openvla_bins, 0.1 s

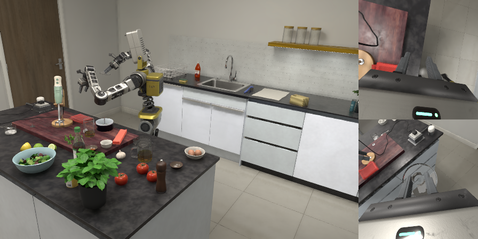R -662 -431 2558, -73 67 -8, -40 -34 85, 31. L -762 -228 2252, -43 69 58, 59 -28 76, 42. Base. Camera 831, 3 -93 -36

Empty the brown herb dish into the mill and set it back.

128 128 128 128 128 128 49 128 128 128 128 128 128 98 130 128 133
